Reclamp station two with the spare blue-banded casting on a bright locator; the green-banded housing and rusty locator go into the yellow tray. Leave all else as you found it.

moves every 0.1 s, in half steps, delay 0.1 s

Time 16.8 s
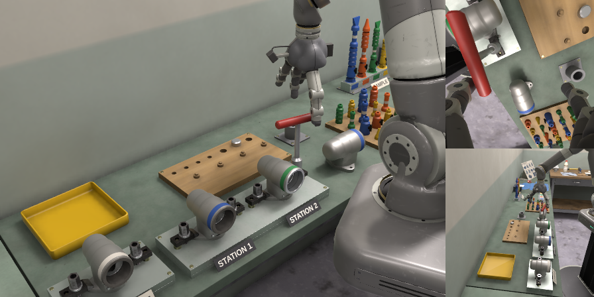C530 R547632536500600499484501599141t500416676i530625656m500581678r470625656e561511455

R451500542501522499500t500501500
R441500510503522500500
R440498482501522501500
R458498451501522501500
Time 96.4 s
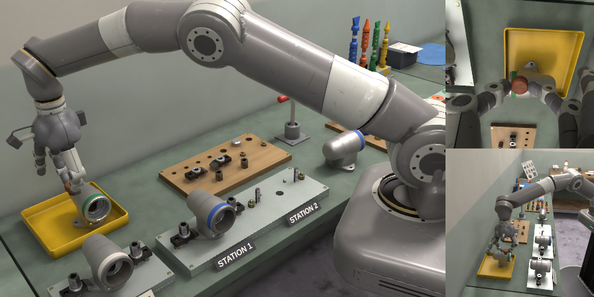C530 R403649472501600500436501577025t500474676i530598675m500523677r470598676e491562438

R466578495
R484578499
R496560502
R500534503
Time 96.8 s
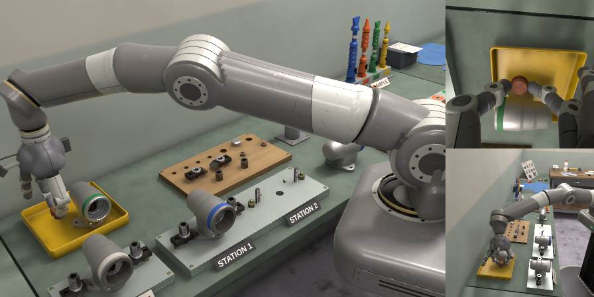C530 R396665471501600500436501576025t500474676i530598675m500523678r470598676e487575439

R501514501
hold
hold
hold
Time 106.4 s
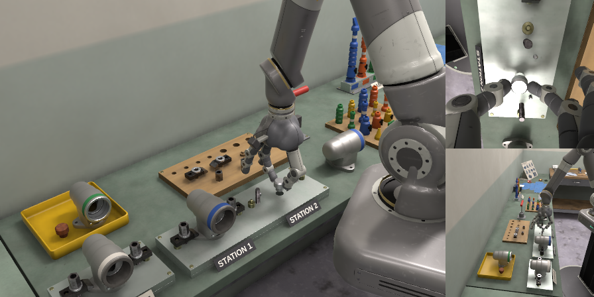C530 R528667499500600500437500577025t500474676i530595676m500522678r470595676e548514452

R499504501499500499500
R500508500497500497500
R501512501
R501512501499500499500
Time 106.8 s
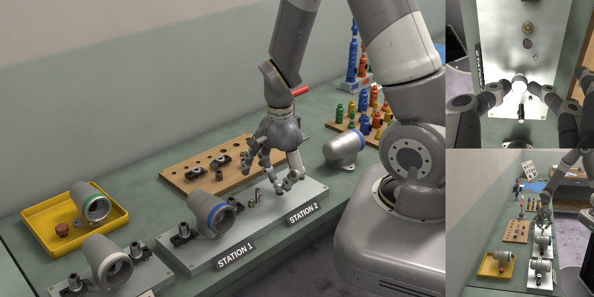C530 R528669499501600499437502577025t500474676i530595676m500522678r470595676e546515453

R500510500
R500510500
R500510500
R500510500
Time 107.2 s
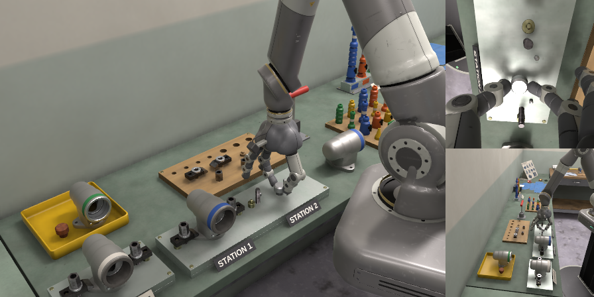C530 R528672499501600498437502577025t500474676i530595676m500522678r470595676e545516455

R500510500
R500508500
R500504500
hold
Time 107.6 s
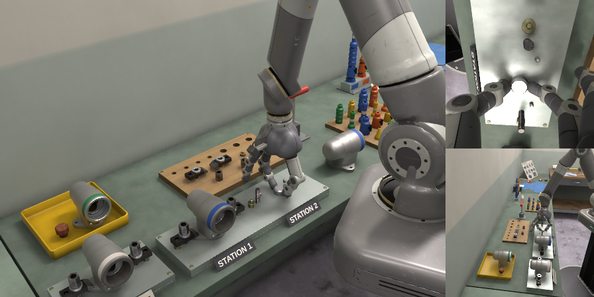C530 R528673499501600498437502577025t500474676i530595676m500522678r470595676e544517457

hold
Rt500505498m500493498
R500498500t500501500m500499500
Rt500499500m500501500
Rt500497500m500502500
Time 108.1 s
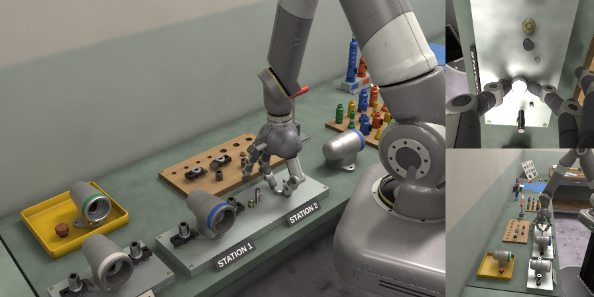C530 R528673499501600498437502577027t500473676i530595676m500524678r470595676e544517457

Rt500496500m500503500
Rt500494500i500505497m500506500r500505497
Ri500516491m500506500r500516491
Ri500520488r500520488
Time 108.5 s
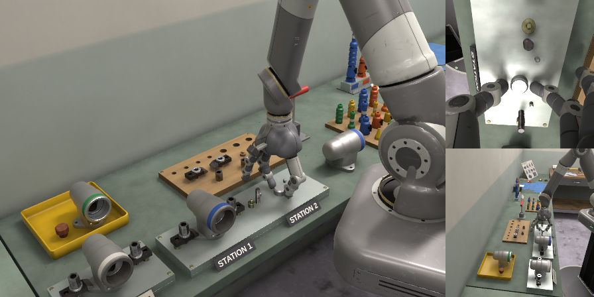C530 R528673499501600498437502577038t500468676i530600673m500529678r470600673e544517457

Ri500519488r500519488
R500488500i500512492m500501500r500515490
R500474500i500509494m500501500
R501458499i500507495r500506495
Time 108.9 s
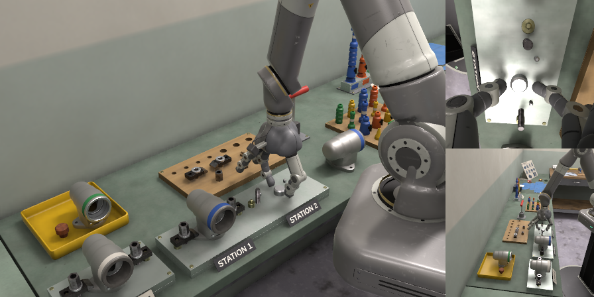C530 R528670500501600498437502577041t500466676i530620661m500531678r470622660e545516455

R500446500
R500444500i500502498
R500452500
R500470500i500502498
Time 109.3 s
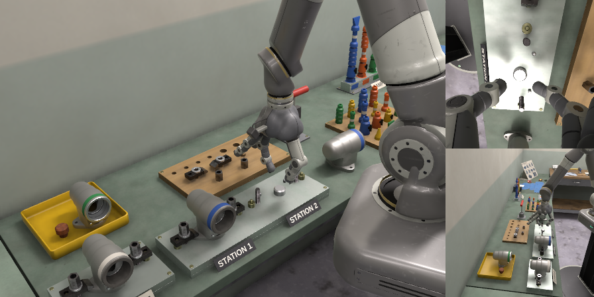C530 R528659499501600498437502577042t500466676i530622659m500531678r470624657e552511447

hold
hold
hold
hold
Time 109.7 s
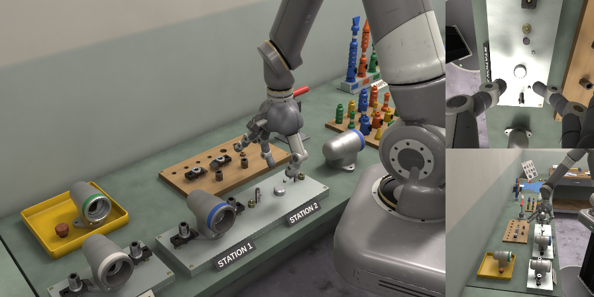C530 R528658499501600498437502577042t500466676i530623659m500532678r470624657e553510446

Rt500498500i500502498m500502500
Rt500486504i500495504m500513504r500493506
Rt500466506i500488509m500534505r500481514
Rt500452502i500479514m500544502r500473518
Rt500452496i500476513m500541497r500474515
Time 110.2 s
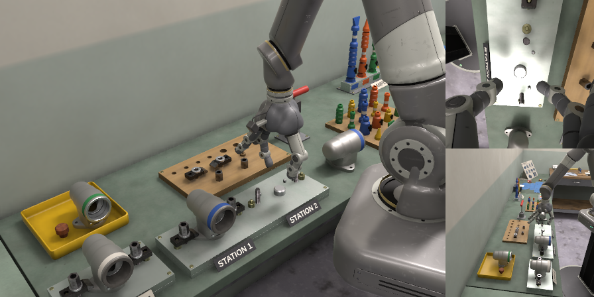C530 R528658499501600498437502577082t500447681i530612668m500553683r470613666e552510446

Rt500468494r500482509
Rm500516496
Rt500493497
hold
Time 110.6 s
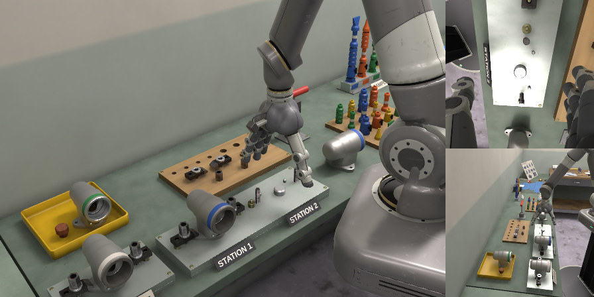C530 R528658499501600498437502577152t500409677i530591678m500587679r470591678e552510446

R504498504t500505499i500493500m500494499r500493500
R516498515t500511500i500487500m500489500r500488500
R533498529500502500500t500511500m500489500r500489500
R552496544500504500500t500509499i500490499m500489499r500489499
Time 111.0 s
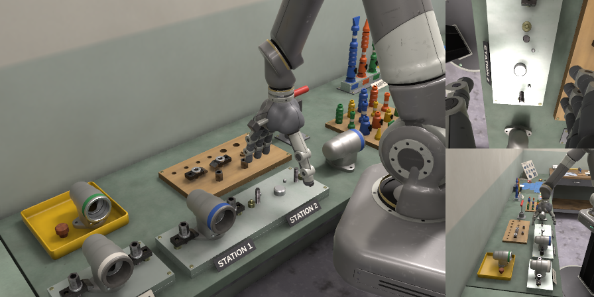C530 R530657502501600498437502577141t500416677i530581679m500581679r470581679e553510447

R565494554500504500500t500507499i500489499m500489499r500489499
R574494562501504501500t500506500i500489500m500489500r500489500
R577494567501504501500t500506500i500488500m500488500r500488500
R579494567500504500500t500507499i500487500m500487500r500487500
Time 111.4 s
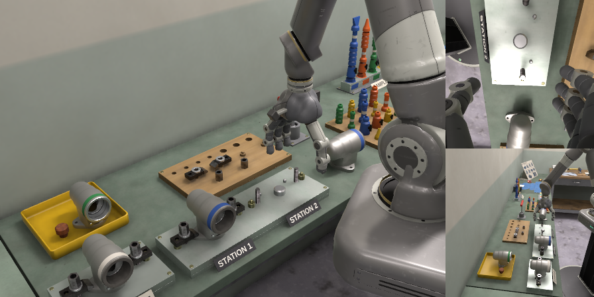C530 R545656514500600499439501579120t500424676i530568678m500568678r470568678e557512454

R578494566501504499500t500508499i500488500m500488500r500488500
R577494567503506500500t500509499i500489500m500495500r500489500
R577494565t500509500i500495500m500495500r500495500
R574496562503504500500t500510500i500496500m500496500r500496500
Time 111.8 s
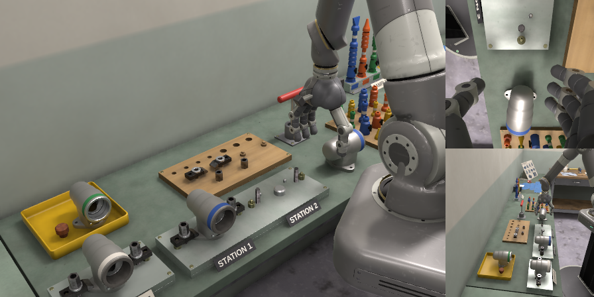C530 R562655529500600499442501581100t500433676i530554678m500556678r470554678e561515462

R564496555503504500500t500511500m500496500
R548496543t500501500i500498500m500499500r500498500e505514527
R530496526500502500500t500503500i500496500m500497500r500496500
R513498512t500504500i500499500m500499500r500499500
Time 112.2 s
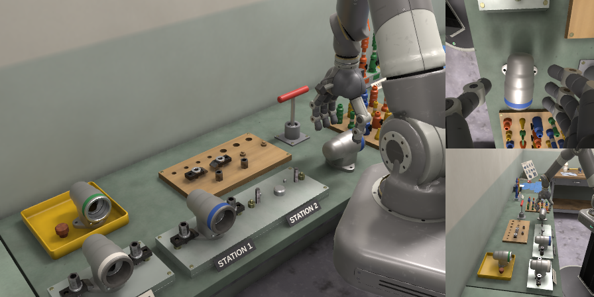C530 R575654540500600500444500583088t500441676i530552678m500552678r470552678e563518469

hold
Rt500501500
R499500499t500503500i500501500r500501500
R499506499
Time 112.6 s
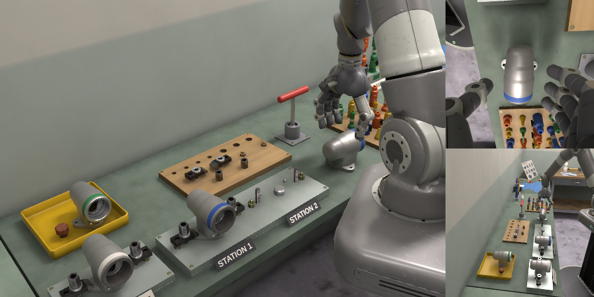C530 R576654540500600499444500583084t500444676i530551678m500551678r470551678e563518469

R500524500501500499500
R500540500501498499500
R499550499
R500548497
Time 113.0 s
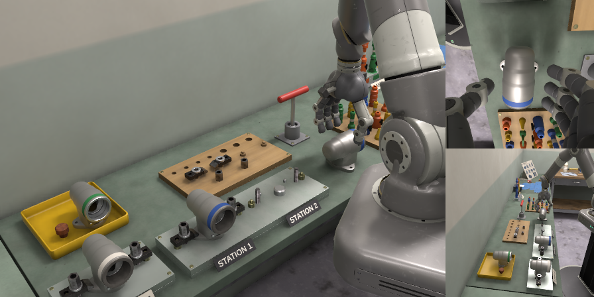C530 R576660540500600500443500582082t500446676i530551678m500551678r470551678e562521473

R500538497
R500524500t500505500i500495500m500495500r500495500
R500512500
R500504500t500505500i500495500m500495500r500495500
